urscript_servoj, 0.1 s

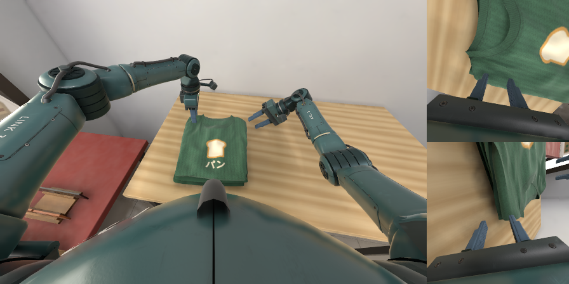R joints 51 20 -20 46 -107 86 9, 617 -195 61, 12 70 -70, 12 69 71, 48. L joints 89 10 -100 52 96 -82 -48, 594 83 118, 0 0 -100, -100 -1 0, 41. Torso joints 400. Base. Head 0 50. Camera 106 0 523, 64 0 -77, 0 -100 0
servoj([0.8943, 0.3530, -0.3534, 0.8042, -1.8691, 1.4968, 0.1643]) # right
rq_move(144) # right
servoj([1.5619, 0.1773, -1.7504, 0.9085, 1.6751, -1.4251, -0.8327]) # left
rq_move(160) # left
set_torso([0.400])
set_base([0.000, 0.000, 0.0000])
set_head([0.0009, 0.8722])

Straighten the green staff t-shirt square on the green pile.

servoj([0.8950, 0.3429, -0.3429, 0.7739, -1.8545, 1.4835, 0.1337]) # right
set_base([0.000, 0.000, -0.0001])
set_head([0.0033, 0.8722])
